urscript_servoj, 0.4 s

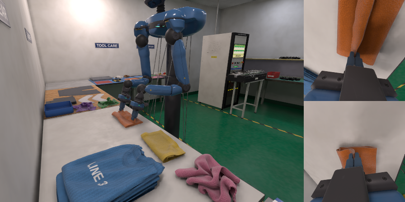R joints -29 -19 116 -9 -79 117, 364 -99 826, 33 1 -94, -94 -3 -34, 6. L joints -23 -21 117 -8 -78 -64, 362 129 824, 34 1 -94, -94 -4 -34, 6. Torso joints 727. Base. Camera 819 1080 1278, -52 -80 -29, -84 55 -1
servoj([-0.4977, -0.3261, 2.0164, -0.1521, -1.3841, 2.0379]) # right
rq_move(239) # right
servoj([-0.4051, -0.3667, 2.0362, -0.1447, -1.3540, -1.1169]) # left
rq_move(239) # left
set_torso([0.727])
set_base([0.000, 0.000, 0.0000])

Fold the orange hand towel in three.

servoj([-0.4970, -0.3344, 2.0108, -0.1519, -1.3615, 2.0408]) # right
rq_move(235) # right
servoj([-0.4101, -0.3726, 2.0321, -0.1480, -1.3407, -1.1107]) # left
rq_move(236) # left
set_base([0.000, 0.000, -0.0001])
